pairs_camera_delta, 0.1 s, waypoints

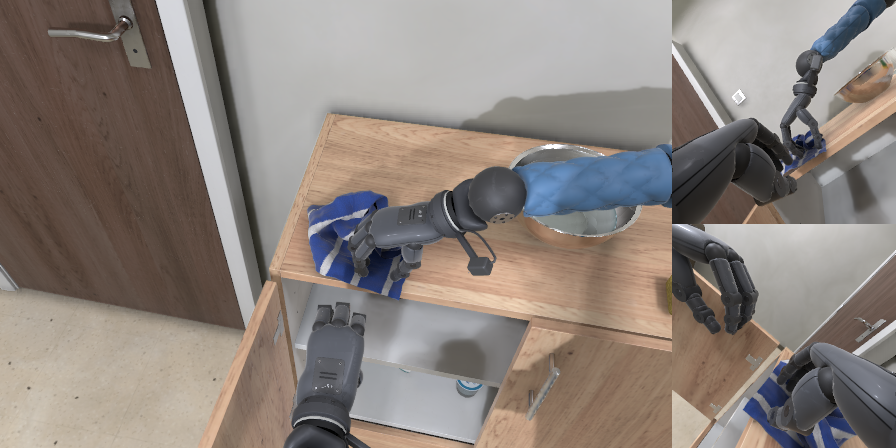R 67 68 854, -18 62 77, -97 -25 -2, 32, tips 17 21 124, 26 70 125, 6 70 124, -15 70 121. L 19 152 760, 10 -7 99, -8 99 8, 15, tips 17 -31 124, 25 -63 125, 6 -62 124, -14 -63 121. Camera 1513, -2 -66 -75

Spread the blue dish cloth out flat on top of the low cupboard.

R: position x=+5 y=-13 z=-6 rotation rx=+0.1 ry=+0.0 rz=+0.4 grip=+23 thumb thumb_x=+1 thumb_y=-17 thumb_z=+0 index index_x=+1 index_y=+6 index_z=+0 middle middle_x=+0 middle_y=+6 middle_z=+0 ring ring_x=-1 ring_y=+5 ring_z=+0 | L: position x=+5 y=-5 z=+3 grip=+1 thumb thumb_x=+0 thumb_y=+0 thumb_z=+0 index index_x=+0 index_y=+0 index_z=+0 middle middle_x=+0 middle_y=+0 middle_z=+0 ring ring_x=+0 ring_y=+0 ring_z=+0
